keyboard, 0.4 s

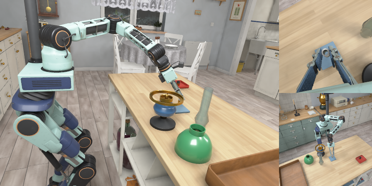R 259 392 958, 58 82 5, 8 0 -100, 23. Base. Camera 475, 3 38 92, 100 -9 0

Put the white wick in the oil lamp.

> r2 x10
